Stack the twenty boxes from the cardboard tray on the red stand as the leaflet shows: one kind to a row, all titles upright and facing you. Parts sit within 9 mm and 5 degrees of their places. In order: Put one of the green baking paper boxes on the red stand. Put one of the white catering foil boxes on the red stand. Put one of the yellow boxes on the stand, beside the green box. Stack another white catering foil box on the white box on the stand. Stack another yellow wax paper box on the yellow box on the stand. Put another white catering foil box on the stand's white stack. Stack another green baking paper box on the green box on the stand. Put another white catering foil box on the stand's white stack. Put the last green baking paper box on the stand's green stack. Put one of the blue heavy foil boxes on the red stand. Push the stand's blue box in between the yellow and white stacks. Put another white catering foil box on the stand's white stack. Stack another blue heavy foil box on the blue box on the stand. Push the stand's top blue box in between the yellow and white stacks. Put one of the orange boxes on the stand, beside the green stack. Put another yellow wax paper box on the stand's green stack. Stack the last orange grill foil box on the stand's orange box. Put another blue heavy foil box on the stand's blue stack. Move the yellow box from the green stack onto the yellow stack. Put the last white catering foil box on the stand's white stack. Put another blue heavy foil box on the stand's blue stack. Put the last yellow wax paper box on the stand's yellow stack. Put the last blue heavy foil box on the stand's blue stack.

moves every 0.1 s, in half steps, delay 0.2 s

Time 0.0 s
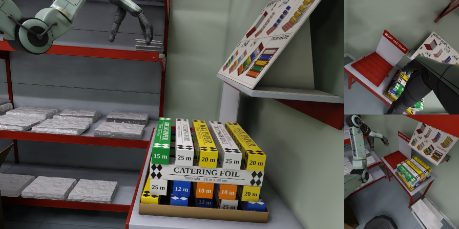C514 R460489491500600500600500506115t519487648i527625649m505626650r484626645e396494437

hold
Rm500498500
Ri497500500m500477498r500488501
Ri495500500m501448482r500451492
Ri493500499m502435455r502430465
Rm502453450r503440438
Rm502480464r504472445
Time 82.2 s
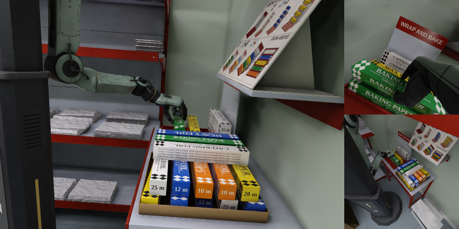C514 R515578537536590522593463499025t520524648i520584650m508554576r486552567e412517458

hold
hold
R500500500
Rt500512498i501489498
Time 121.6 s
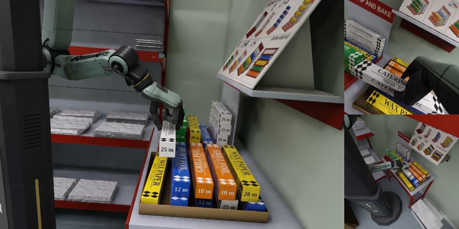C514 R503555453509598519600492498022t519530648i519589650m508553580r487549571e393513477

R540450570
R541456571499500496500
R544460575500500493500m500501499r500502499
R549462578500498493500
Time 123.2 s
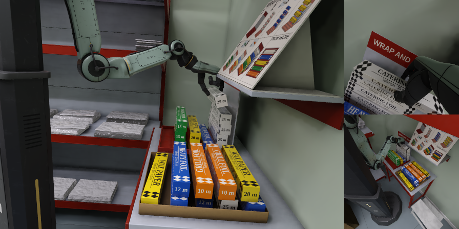C514 R553538530535592518594465499023t519530648i519589650m508554576r487552568e431516472

hold
R499500496
hold
hold
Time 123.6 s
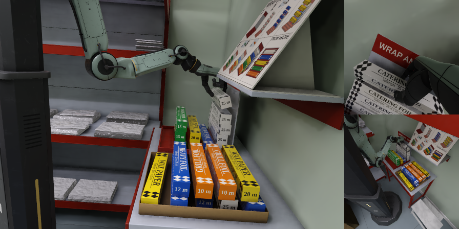C514 R558540537538590520592461498023t519530648i519589650m508554576r487552568e437515477

hold
R502500499
R502500496
hold
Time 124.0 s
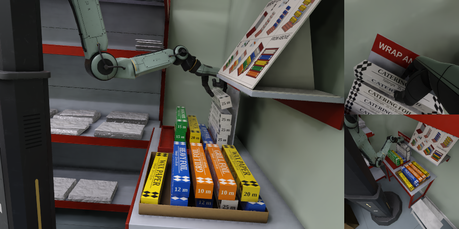C514 R558540537538590520592462498023t519530648i519589650m508554576r487552568e437515477

hold
hold
R506496501503498500500
R510496500506498501500
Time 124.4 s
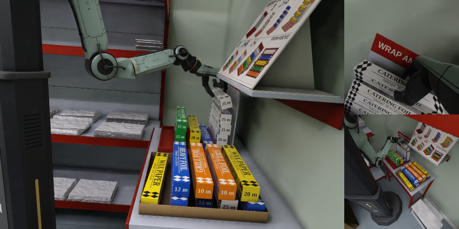C514 R558540537538590520592461498023t519530648i519589650m508554576r487552568e437515477

R509508499
R503522500
R500522500
R497516500
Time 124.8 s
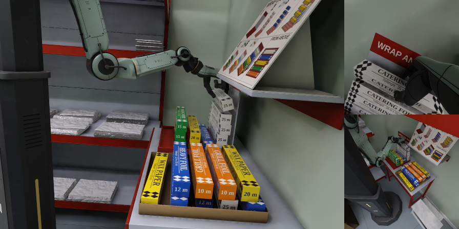C514 R560543537537590522593462498023t519530648i519589650m508554576r487552568e438514477

hold
hold
hold
R500500500
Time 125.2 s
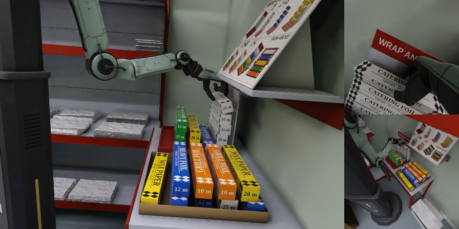C514 R560545537537590522592462498023t519530648i519589650m508554576r487552568e437514476

R500502500t500512497i502488498
Rt500504499i501496499
R500504500t500499500i500501500
hold
Rt500499500
R502500499t500498500i500499500
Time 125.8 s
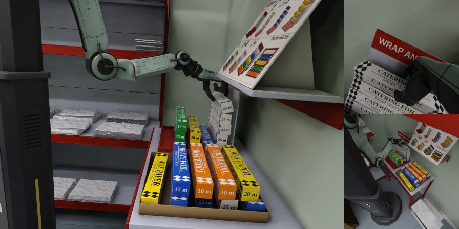C514 R560545537537590522592462498025t519529648i519592650m508554576r487552568e438514476

R503498500t500496500i500502500
R503488500t500496500i500503500
R502478499i500504500
R502468499t500497500i500502500m500500501r500499501
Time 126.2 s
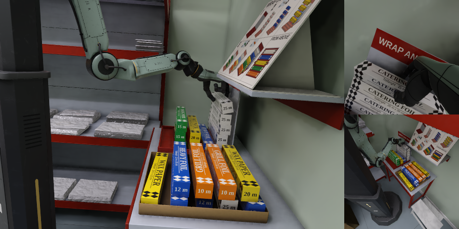C514 R561544537537590522592462498029t519526648i519594650m508554576r487552568e438514477

R496464498t500497500i500501500m500499503r500499503
R478470479
R453486455t500497500m500499504r500499504
R432500428501498502500i500499500m500499506r500498505
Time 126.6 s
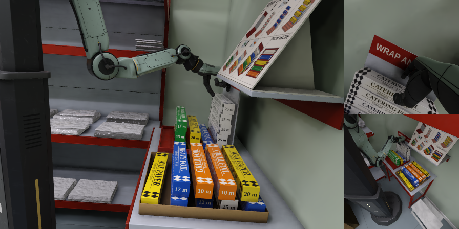C514 R559537535538590522592462498033t519523648i519595650m508553578r487551570e437515476

R420508409t500498500i500498500m500500507r500499506
R422516398502500503500i500497500m500500507r500499506
R430526395501500504500m500500505r500499504
R438536392500500507500t500499500
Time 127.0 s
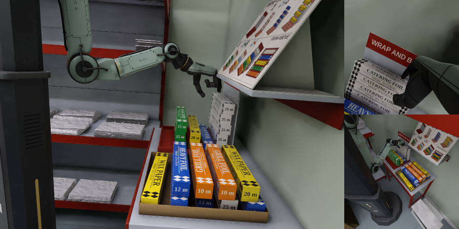C514 R543538517536590524593463499034t519520648i519594650m508553586r487549577e418517465

R446538391501500509500
R458538397501500509500m500500501r500500501
R467536403501502509500
R474534405500502510500
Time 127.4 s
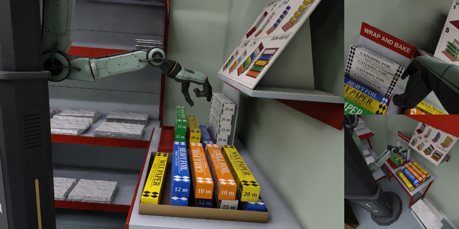C514 R532545496532592525595468499033t519520648i519593650m508552589r487548579e403516461

R481532405498500511500
R485532407499500513500
R487530403499500516500
R488526398498500518500
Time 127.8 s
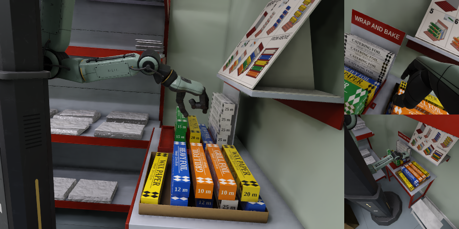C514 R526553473524594526597476498034t519520648i519593650m508552589r487548580e399515467

R489524392500500520500
R487526386498502521500
R484530381497502520500
R477534379497500517500
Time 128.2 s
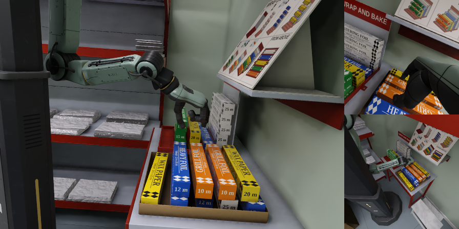C514 R523559449511596526599489498034t519520648i519593650m508552589r487549580e410517468

R472538378499500513500
R467544381500502510500
R466546394499500508500
R471542415
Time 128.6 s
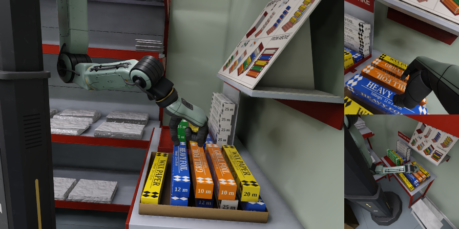C514 R516567423503596527600497498034t519520648i519593650m508552589r487549580e421517461

R480532441
R490516473
hold
hold
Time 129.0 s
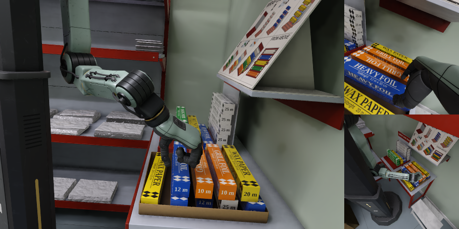C514 R512574410501596527600499499034t519520648i519593650m508552589r487549580e425517456

hold
hold
hold
R498500501
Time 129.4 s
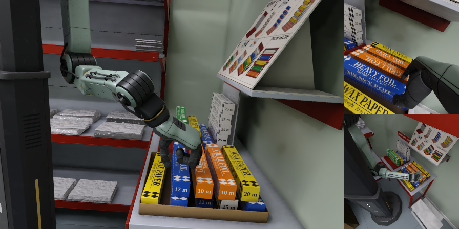C514 R512574410501597526600499499034t519520648i519593650m508552589r487549580e425517455

hold
hold
hold
R502514499t501501500i501498500
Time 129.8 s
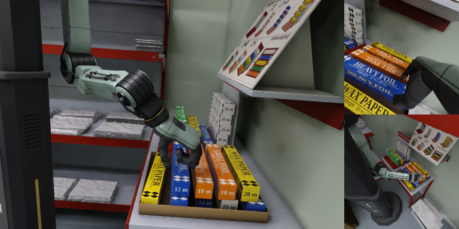C514 R512574410501597526600500499034t519520648i519593650m508552589r487549580e425517456

R502528499500502503500t501505500i501494500m500500498r500500498
R499528498t500500501i500499500m500500501r500499500
R496520501500504500500i500501500m500500501r500500501
R491514501t500498500i500503500m500500501r500500501
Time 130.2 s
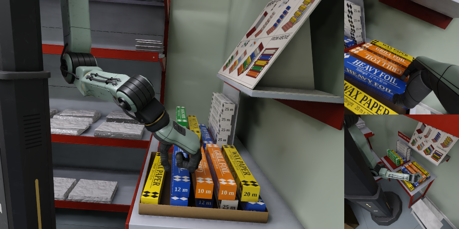C514 R512578409500597526600501498029t520522648i520589650m508552588r487548579e425516455

R488516501500504500500i500501500
R490514500500506500500
R491514501500506500500
R491514501
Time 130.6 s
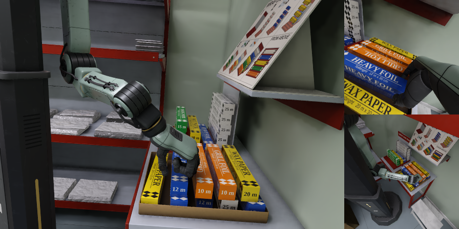C514 R510582410501597526600500494033t519520648i520594650m508552590r487548580e424517457

R491514501500504500500i499498500
R491512501500506500500
R491512501
R494506499498502501500i500498500
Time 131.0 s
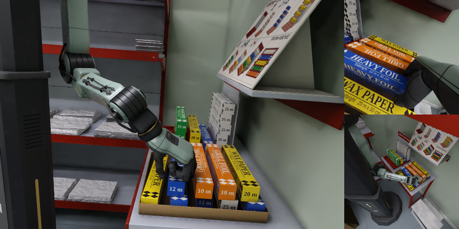C514 R508584410502596526600500491033t519520648i519594650m508552590r487548580e423517458

Ri501497500
R500500500
hold
Rt500501500i500499500
R504500499t500504500i500500501
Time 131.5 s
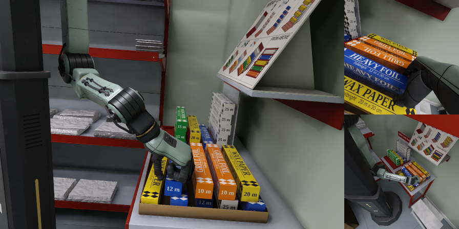C514 R508586410502597526599501490032t520520648i520592650m508552590r487548580e422517459

R510500500i500501500
Rt500504500
Rt500503500i500500499
R502500499t500503500
Rt500502500i500496500
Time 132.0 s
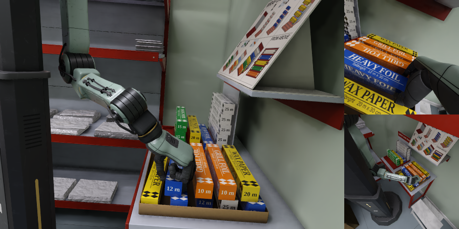C514 R509586410502597526599501490029t520524648i520593650m508552590r487548580e422517458

Rt500508499i501490499m500500497r500500497
Rt501515497i502483498m500499496r500500496
Rt501519495i502481496m500500496
R500496500m500500496r500500496
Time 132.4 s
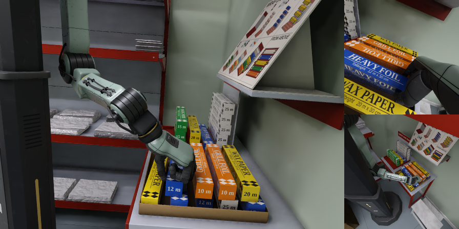C514 R509586410502597526599501490025t520526648i520589650m508552589r487548579e423517458

R500474500t501521495i502480495m500500496
R500452500i503480496m500500496r500500497
R500440500m500500496r500501497
R501438504502500499500m500500496r500501497
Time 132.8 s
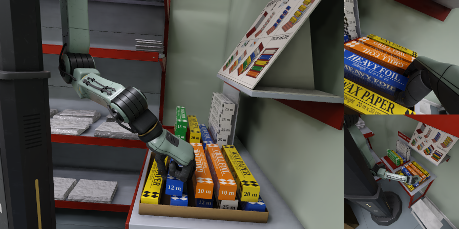C514 R509582410502597525599501490022t520528648i519587649m508552583r487548574e422517459

R508442521
R517446542m500501497r500501497
R532438566503498500500
R542430583504498502500
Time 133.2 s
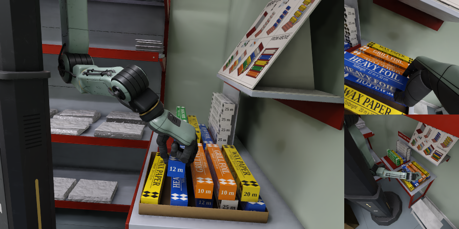C514 R510569413502597525599500489022t520528648i520587650m508552578r486549571e420517461

R549436596507496503500t502521495m500501499r500501498
R552450600508494501500
R554478606508494501500
R552506610509494499500
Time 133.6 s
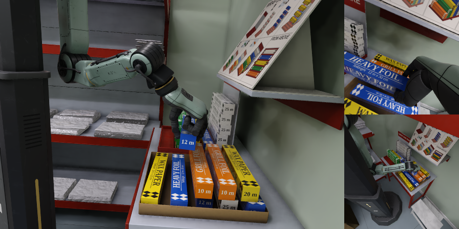C514 R518557429500597526600502491023t520528648i520587650m508553576r486551569e419517463

R549524613509496496500
R544530613508498497500
R539532617507498495500
R538532618507498495500
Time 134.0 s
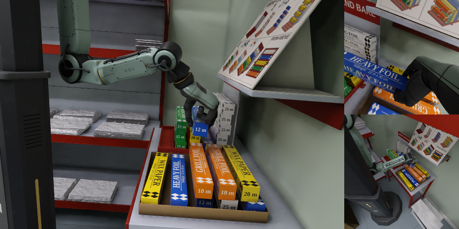C514 R531557456499595530600503495023t520528648i520587650m508554576r486551568e421517463

R537534616505498497500
R534532613505498497500
R528528598
R521524574
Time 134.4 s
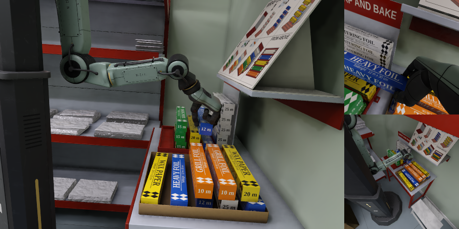C514 R538564479499595532600502497023t520528648i520587650m508554576r486551568e422517464

R511512539
R504502512
hold
hold
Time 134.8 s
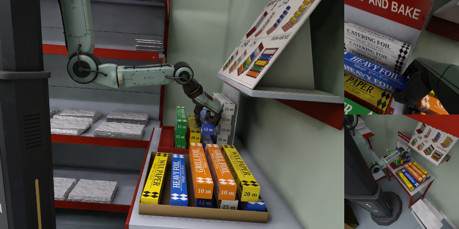C514 R542569496500595532600501498023t520528648i520587650m508554576r486551568e426517465

R520504493503500498500
R536512492504498495500
R527532496
R509550499
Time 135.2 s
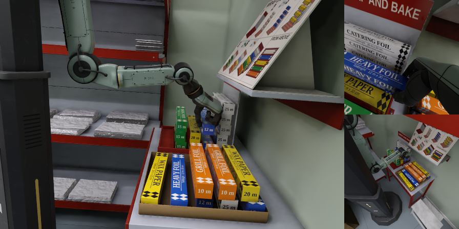C514 R544569496501594533600500498023t520528648i520587650m508554576r486551568e428517465

R499554498
R498546501
R498534501
R500524500t500520495i503480495r500501500
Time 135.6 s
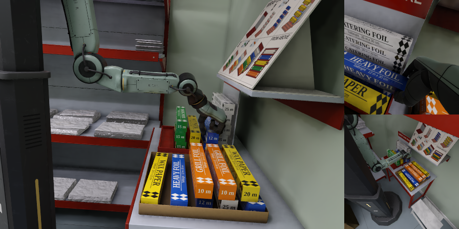C514 R548580495502594534600499499023t520528648i520587650m508554576r486551567e432516465

R500512500
hold
hold
hold
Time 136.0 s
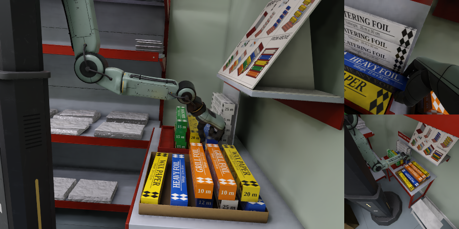C514 R548585495502594534600498498023t520528648i520587650m508554576r486552568e432516465

hold
R500502500500500500500t500510498i501490498
Rt501500500i500499500
R500502500t500499500i500501500
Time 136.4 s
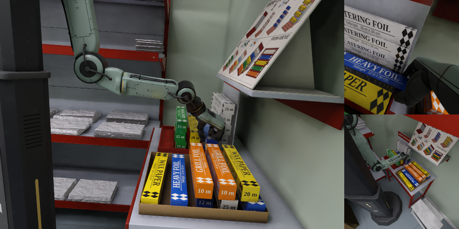C514 R548585495502594534600498498023t520528648i520587650m508554576r486552568e432516465

hold
Rt500499500i501501500
Ri500501500
Rt500495500i500505500m500500501r500500501
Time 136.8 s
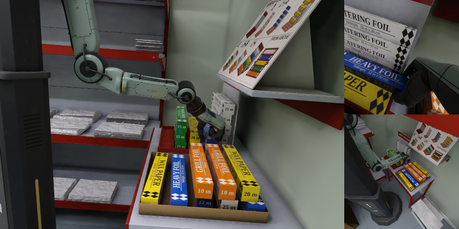C514 R548585495502594533600498498027t520525648i520589650m508554576r486552567e432516465

R499500498t500494500m500499506r500499503
R497498490498500501500i500502500m500498509r500497509
R499494478496500501500m500498509r500497512
R501494467493500500500m500500507r500499509
R501492460491500501500r500499506
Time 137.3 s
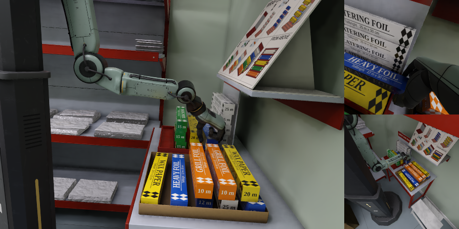C514 R547584493502595532600498499034t520519648i519593650m508552584r486549576e432516465

R500494458491500501500m500501503r500500501
R500494458491500501500
R501494460491500501500
R500496466491500501500
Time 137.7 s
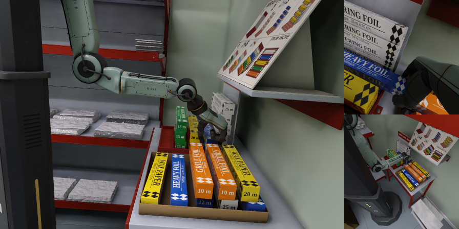C514 R548583485501596526600499499034t520519648i520592650m508553589r486548581e431516465

R500498480
R500500493
hold
hold
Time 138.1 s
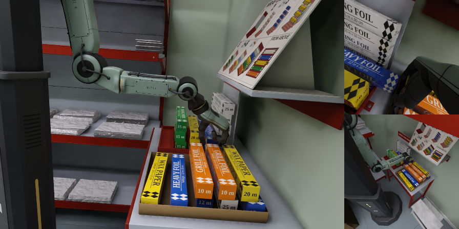C514 R548582478501598522600500499034t520519648i520592650m508553589r486549580e432516464

Rt500501500i500498500
Rt500505500i500495500
Rt500508500i500492500
Rt500511500i501490500
Rt500510500i501489500
Rt500509500i500495500
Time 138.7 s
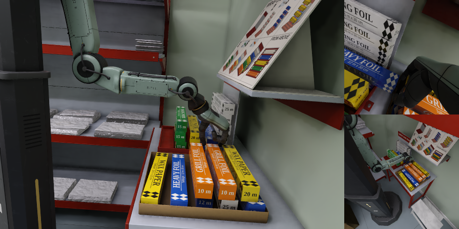C514 R548582478501598522600500499026t520525648i520587650m508553589r486549580e432516464

Rt500502500i500495500
Rt500502500i500497500
Rt500503500
Rt500505499i501495499m500500499r500500499
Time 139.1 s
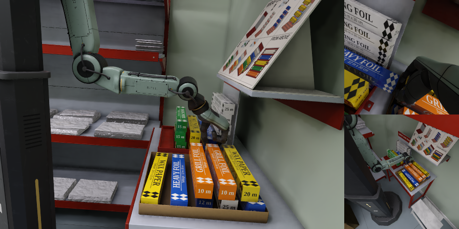C514 R548582478501598522600500499013t520534649i520579650m508553589r486549580e432516464

Rt499500500i500499500m500500501
Rt499500500i500499500
R501498502t501506499i501494499m500500499r500500498
R502498506t500500501i500501500m499500500r500500501
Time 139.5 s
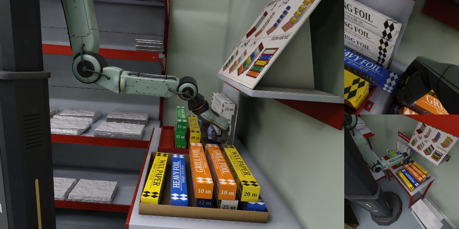C514 R548582478501598522600500499008t519536648i521575650m508553589r486549579e432516464

R503498515498502501500t500500501
R502498530503502500500m500500501
R501498546510500500500
R499502550513500501500
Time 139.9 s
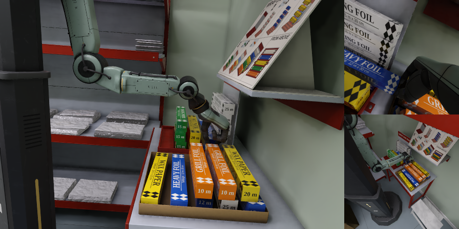C514 R548582482501597522600500498008t519537649i521575650m507553590r486549580e432516464

R499500550512500499500t501500499
R499500540510500500500
R499500530507500500500
R499500523507500500500
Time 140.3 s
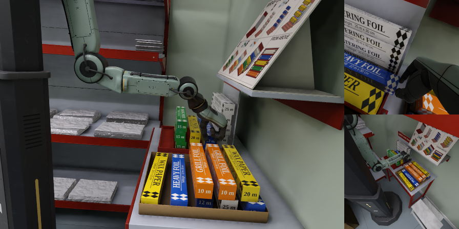C514 R548582492500595530600501498008t519537648i521576650m508553590r486549580e432516465

R498500521507500500500
R499500513t500504499i500496499m500500498r500500498
Rm500499496r500500496
hold
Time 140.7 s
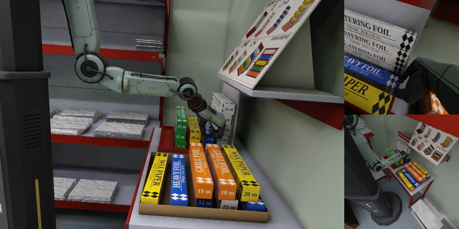C514 R548582497500594534600500498008t519537648i521575650m508553590r486549580e432516466

Rt501501500m500500496r500500496
R500498497m500500497
R500492483t500495501i499505501m500500499r500500499
R496482463t500487501i499514501m500500503r500500503
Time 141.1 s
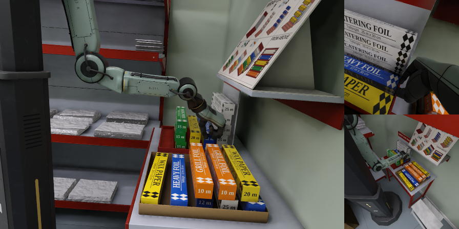C514 R548582497500594534600500498003t520540647i521572649m508553585r486549575e432516466

R484472440497500500500t499482501i498519501m500500503r500500505
R472466417492500499500t500485500i499515500m500500503
R463464401483500497500t500491500m500500503
R459468391472500498500
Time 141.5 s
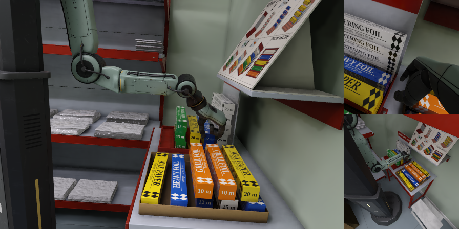C514 R545576484501595532600499498028t519524649i520590650m508552587r486549579e428517464

R456480391456500500500
R456494391447500501500
R460504389449500504500
R463510389456500507500
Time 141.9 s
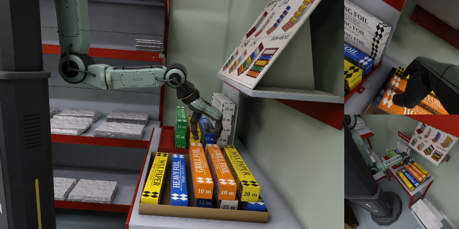C514 R536572459503600503600497498033t519520648i520592650m508552590r486549579e418517464

R469512404469500505500
R478510427482500503500
R488506459
hold
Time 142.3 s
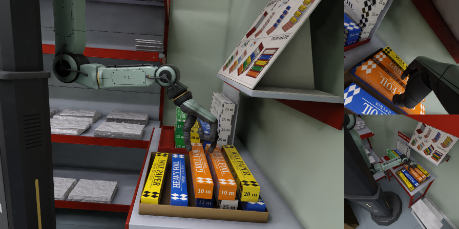C514 R529574439500598482600499498033t519520649i520592650m508552590r486549579e415517465

hold
hold
R500516500498500501500
R499532498498502501500
